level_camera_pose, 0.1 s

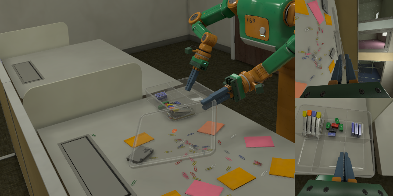R 119 624 1502, -46 86 -20, -40 0 92, 2. L 137 507 1070, -89 24 -40, -21 -97 -10, 9. Camera 668, -4 40 92, 100 10 0
R530656625454586480460500592002 L534627518411524460479403490009

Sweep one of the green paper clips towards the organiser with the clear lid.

R530657625454587480460500592004 L533628514412526461477403488006
